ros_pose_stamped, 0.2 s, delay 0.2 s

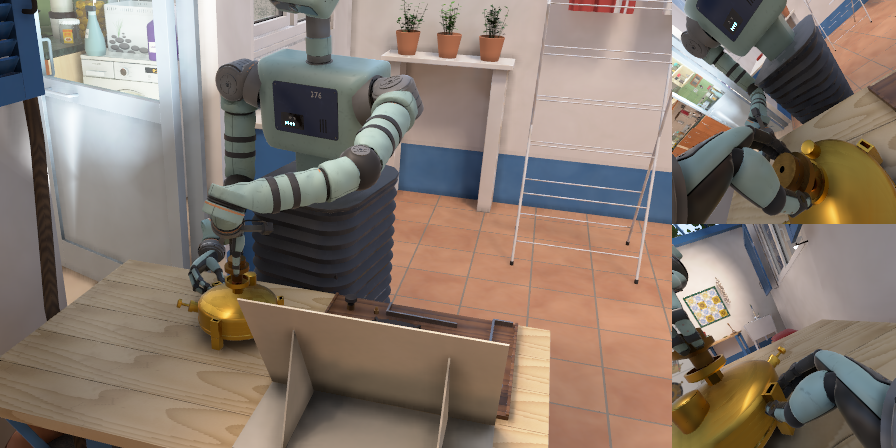R 471 -5 54, 37 86 -36, 92 -40 0, 14, tips 13 26 104, 17 52 105, 4 52 106. L 507 83 153, -1 -1 -100, 81 59 -1, 45, tips 14 -8 104, 20 -67 105, 5 -66 105. Base. Camera 1545 877 805, -81 -44 -39, -48 87 3
right_pose: {position: {x: 0.4705, y: -0.0052, z: 0.0543}, orientation: {x: -0.690, y: -0.453, z: -0.472, w: 0.311}}
right_gripper: {position: 0.0137}
right_thumb: {thumb_x: 0.0130, thumb_y: 0.0256, thumb_z: 0.1045}
right_index: {index_x: 0.0175, index_y: 0.0516, index_z: 0.1052}
right_middle: {middle_x: 0.0037, middle_y: 0.0522, middle_z: 0.1055}
left_pose: {position: {x: 0.5071, y: 0.0830, z: 0.1533}, orientation: {x: -0.455, y: -0.890, z: 0.006, w: 0.000}}
left_gripper: {position: 0.0454}
left_thumb: {thumb_x: 0.0137, thumb_y: -0.0084, thumb_z: 0.1043}
left_index: {index_x: 0.0200, index_y: -0.0668, index_z: 0.1052}
left_middle: {middle_x: 0.0051, middle_y: -0.0660, middle_z: 0.1052}
base: {forward: 0.0000, left: 0.0000, turn_left: 0.000}

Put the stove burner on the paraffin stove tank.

right_pose: {position: {x: 0.4706, y: -0.0050, z: 0.0543}, orientation: {x: -0.689, y: -0.453, z: -0.472, w: 0.311}}
right_gripper: {position: 0.0002}
right_thumb: {thumb_x: 0.0158, thumb_y: 0.0483, thumb_z: 0.0956}
right_index: {index_x: 0.0166, index_y: 0.0376, index_z: 0.1001}
right_middle: {middle_x: 0.0034, middle_y: 0.0452, middle_z: 0.1028}
left_pose: {position: {x: 0.5065, y: 0.0827, z: 0.1535}, orientation: {x: -0.472, y: -0.882, z: 0.002, w: 0.001}}
left_gripper: {position: 0.0284}
left_thumb: {thumb_x: 0.0135, thumb_y: -0.0169, thumb_z: 0.1038}
left_index: {index_x: 0.0200, index_y: -0.0623, index_z: 0.1047}
left_middle: {middle_x: 0.0052, middle_y: -0.0624, middle_z: 0.1046}
base: {forward: 0.0000, left: -0.0001, turn_left: 0.000}
